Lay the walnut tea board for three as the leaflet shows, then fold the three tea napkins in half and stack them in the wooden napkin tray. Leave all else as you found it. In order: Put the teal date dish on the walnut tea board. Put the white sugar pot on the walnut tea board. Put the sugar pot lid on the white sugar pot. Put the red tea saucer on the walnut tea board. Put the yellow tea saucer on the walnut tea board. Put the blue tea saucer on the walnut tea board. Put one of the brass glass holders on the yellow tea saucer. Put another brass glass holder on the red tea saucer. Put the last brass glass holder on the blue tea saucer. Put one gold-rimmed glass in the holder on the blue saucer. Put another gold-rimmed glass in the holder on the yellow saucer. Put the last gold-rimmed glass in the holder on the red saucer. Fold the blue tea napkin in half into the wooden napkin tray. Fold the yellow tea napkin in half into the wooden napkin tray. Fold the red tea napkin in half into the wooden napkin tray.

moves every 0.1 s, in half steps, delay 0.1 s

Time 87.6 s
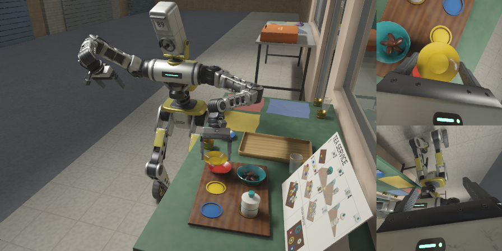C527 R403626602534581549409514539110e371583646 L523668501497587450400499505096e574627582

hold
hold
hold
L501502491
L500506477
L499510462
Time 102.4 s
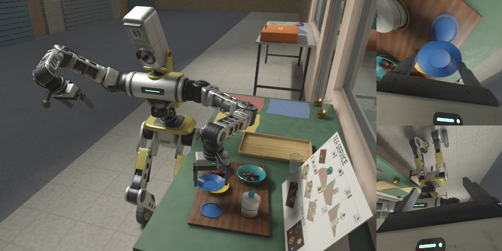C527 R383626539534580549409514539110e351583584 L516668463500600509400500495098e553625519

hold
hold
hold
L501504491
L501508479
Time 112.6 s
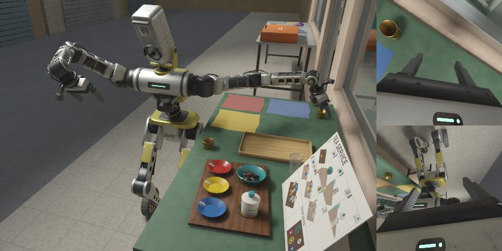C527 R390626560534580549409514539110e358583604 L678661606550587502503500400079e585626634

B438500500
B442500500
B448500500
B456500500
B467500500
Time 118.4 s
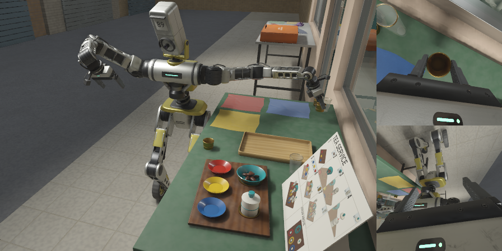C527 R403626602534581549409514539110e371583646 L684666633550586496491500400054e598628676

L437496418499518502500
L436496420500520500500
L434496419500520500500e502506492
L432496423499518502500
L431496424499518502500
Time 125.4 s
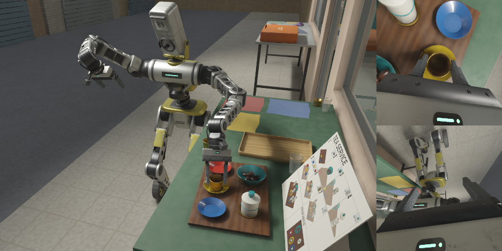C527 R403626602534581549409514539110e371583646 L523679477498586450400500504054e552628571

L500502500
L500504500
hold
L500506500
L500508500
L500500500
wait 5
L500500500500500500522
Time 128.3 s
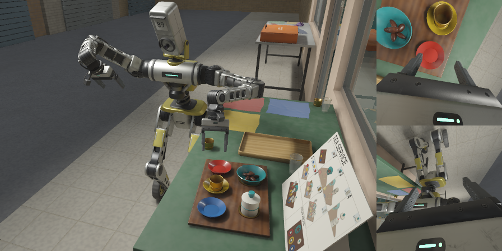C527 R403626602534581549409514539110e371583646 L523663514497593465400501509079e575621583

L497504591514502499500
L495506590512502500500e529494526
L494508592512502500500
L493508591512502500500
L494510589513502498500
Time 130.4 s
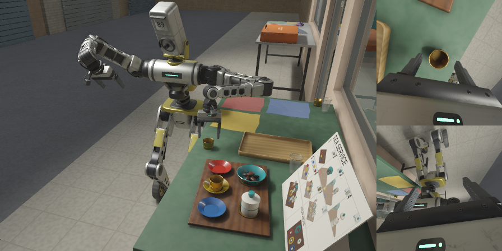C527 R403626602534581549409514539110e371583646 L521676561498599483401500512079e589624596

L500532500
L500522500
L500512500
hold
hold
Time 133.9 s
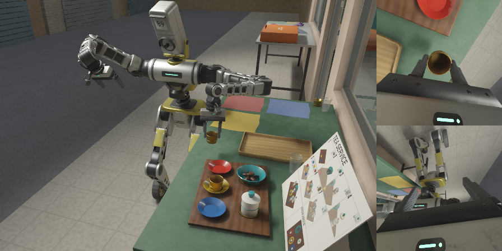C527 R403626602534581549409514539110e371583646 L524667545498599483400500508053e586622593

L516498430498494499500
L514498429498494499500e476492479
L514498429500494500500
L515496432
L512496444497496501500
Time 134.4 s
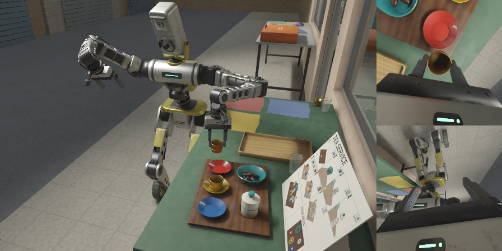C527 R403626601534581549409514539110e371583646 L528667526499599484400500502053e580621586

L507498460
L503500479498498499500
L501500494
hold
hold
hold
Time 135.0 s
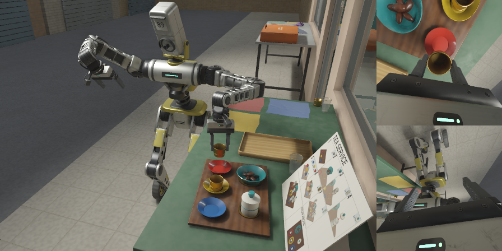C527 R403626602534581549409514539110e371583646 L529667518500598482400500501053e576621583

L501502491
L501508482
L500514472
L500518468
L500526472
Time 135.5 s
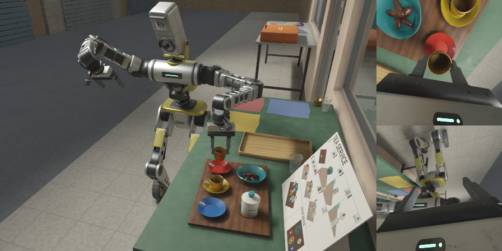C527 R403626602534581549409514539110e371583646 L530669514500598483400500500053e573621581

L501532479
L500530488
L499522497
L500512500
hold
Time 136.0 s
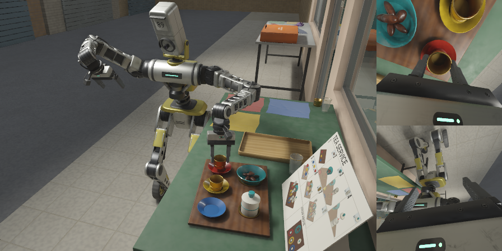C527 R403626602534581549409514539110e371583646 L530676510500598482400500501053e570624579

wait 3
L499502502
L499504502
L502504501
L502504501
L500504500
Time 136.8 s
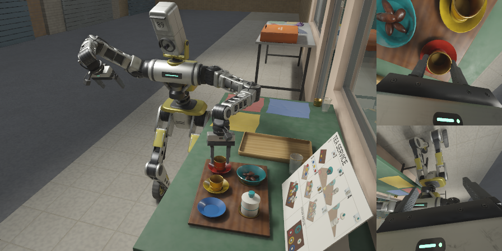C527 R403626602534581549409514539110e371583646 L530677510500598482400500501053e570624579

L500504500
L500504500
hold
L500504500
hold
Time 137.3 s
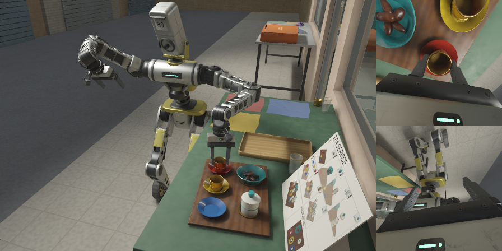C527 R403626602534581549409514539110e371583646 L530678510500598482400500501053e570625579

L500504500
L500504500
L500504500
L500504500
L500506500
L500508500
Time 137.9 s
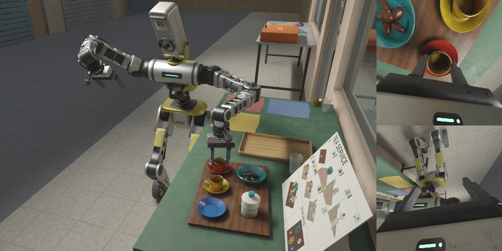C527 R403626602534581549409514539110e371583646 L530679510500598482400500501053e570625579

L500500500
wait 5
L500500500500500500521
hold
hold
hold
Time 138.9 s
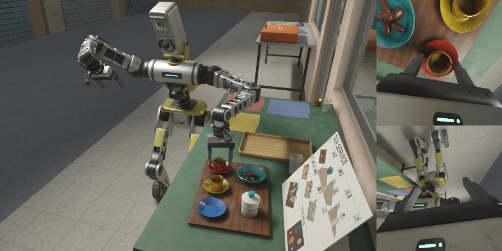C527 R403626602534581549409514539110e371583646 L530679510500598482400500501074e570625579

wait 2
L500480504
L500454507
L508430514
L521420524500498500500
L549438536497488498500
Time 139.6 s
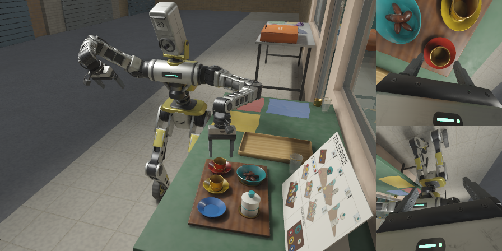C527 R403626601534581549409514539110e371583646 L531668512500598482400500500074e572622580

L573464545494478499500
L585482548492474498500
L587492549492474498500
L589496550494476499500
L589494550494476499500
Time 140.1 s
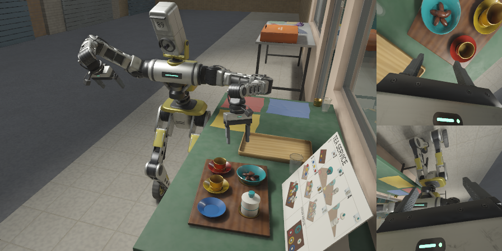C527 R403626602534581549409514539110e371583646 L552660525506597476402501480074e588621594

L588494552494476499500
L588494552492476498500
L588496552493476496500
L587496554495476497500
L586496555495478497500
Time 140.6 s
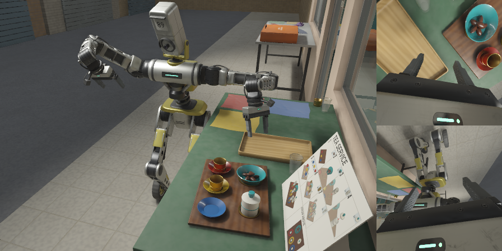C527 R403626602534581549409514539110e371583646 L576659539514595471409501458074e600623615

L585496557495478497500
L585496557497478498500e513516573
L585496557498478496500e508518570
L584498559498478496500e505512566
L583498561498476496500e501512568
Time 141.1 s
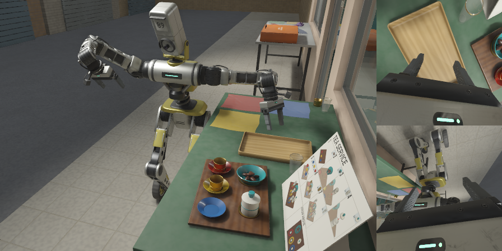C527 R403625601534581549409514539110e371584646 L600657555522593471420501440074e605626636

L583498563498476496500
L582498562498478496500
L582500562498478496500
L582498562498478496500e492508549
L583496563498478496500e490510548
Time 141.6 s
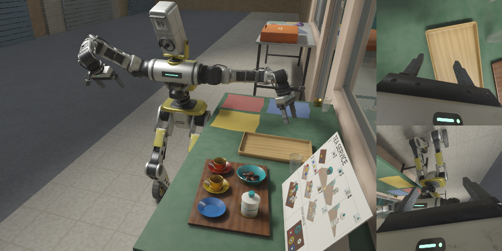C527 R403626602534581549409514539110e371583646 L622657573531592475435501424074e605629654

L582498562498478496500e490510541
L582498562498476496500e490506536
L581498564498476496500e491504532
L579498567499478495500e490500533
L578498569499478495500e490502529
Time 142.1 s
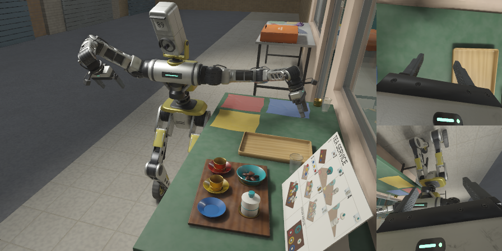C527 R403626602534581549409514539110e371583646 L645657590539590480453500412074e602631665

L574498572498476496500e490506524
L573500573498476496500
L568500577498478496500
L564500580499480497500
L562500583501480498500e493498517
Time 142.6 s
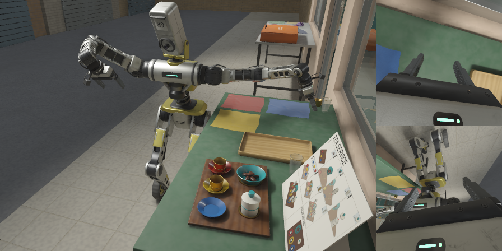C527 R403626602534581549409514539110e371583646 L665656611545588487473500404074e599631672

L560500584499480497500e495500513
L554502585499480497500e495500513
L552502589500480496500e495498513
L552500589500478496500
L551500586501480498500
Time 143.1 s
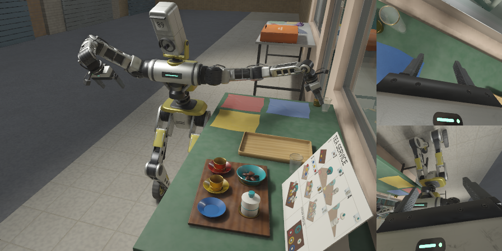C527 R403626602534581549409514539110e371583646 L681657635549587496492500400074e597631676

L540502570501484498500
L527502549501488498500
L515500525
hold
hold
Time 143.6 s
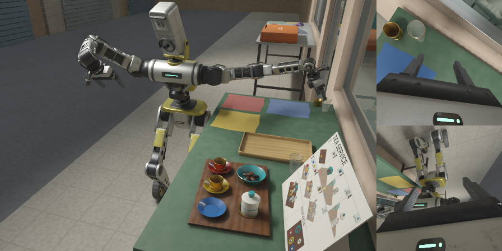C527 R403626602534581549409514539110e371583646 L689657649550587502503500400074e598628676

hold
B499500500
B492500500
L499500502 B479500500
B465500500
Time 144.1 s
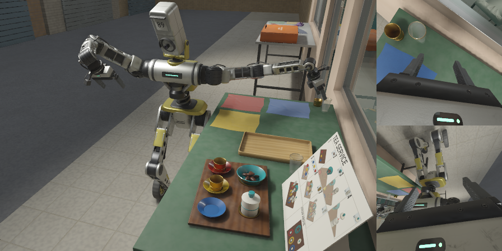C527 R404626603534580549409514539110e371583647 L689657650550587502503501400074e598628677

B453500500
B445500500
B442500501
B443500501
B447500500
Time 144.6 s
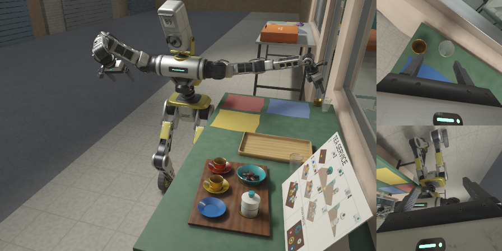C527 R412626630534581549409514539110e379583671 L698657678550587502504501400074e606628702

B456500500
B468500500
B483500500
hold
hold
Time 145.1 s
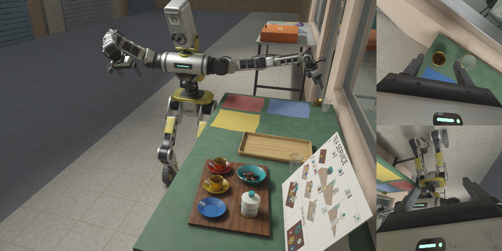C527 R418626648533581549409514539110e386583691 L703657695550587502503500400074e612628722

hold
hold
hold
hold
L503508499
L508518498
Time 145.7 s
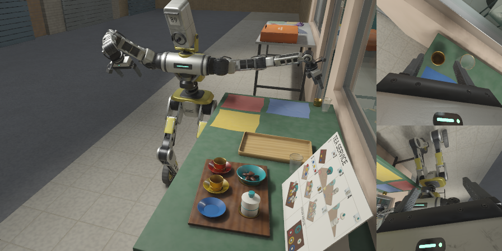C527 R418626647534581549409514539110e386583691 L703657694550587502503501400074e612628722

L513528498
L514534496
L515536495
L514538496
L510540499
